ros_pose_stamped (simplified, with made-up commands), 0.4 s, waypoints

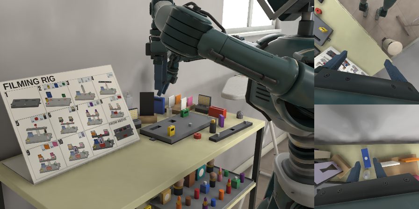R 497 -671 115, 35 -13 -93, -34 -94 0, 37. L 417 -12 323, 0 0 -100, 0 100 0, 110. Base. Camera 296 927 534, 13 -95 -29, -99 -14 1
right_pose: {position: {x: 0.4975, y: -0.6710, z: 0.1147}, orientation: {x: 0.966, y: -0.172, z: 0.189, w: 0.032}}
right_gripper: {position: 0.0373}
left_pose: {position: {x: 0.4165, y: -0.0120, z: 0.3234}, orientation: {x: 0.000, y: 1.000, z: 0.000, w: 0.000}}
left_gripper: {position: 0.1100}
base: {forward: 0.0000, left: 0.0000, turn_left: 0.000}

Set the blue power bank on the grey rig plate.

right_pose: {position: {x: 0.5131, y: -0.6766, z: 0.0722}, orientation: {x: 0.967, y: -0.169, z: 0.187, w: 0.033}}
left_pose: {position: {x: 0.4164, y: -0.0119, z: 0.3235}, orientation: {x: 0.000, y: 1.000, z: 0.000, w: 0.000}}
base: {forward: -0.0001, left: 0.0001, turn_left: 0.000}
